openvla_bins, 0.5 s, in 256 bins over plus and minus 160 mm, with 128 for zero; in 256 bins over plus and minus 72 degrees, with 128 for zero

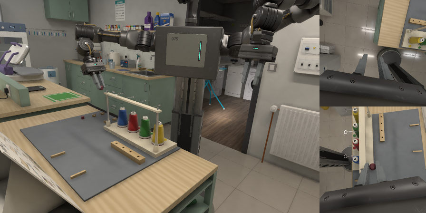R -294 -101 1008, 37 93 0, -55 22 -80, 17. L 316 -90 709, -20 97 16, -67 -25 70, 30. Base. Camera 476, 4 -95 -30

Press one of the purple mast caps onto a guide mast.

142 127 152 128 128 128 0 128 128 128 128 128 128 69 128 128 128
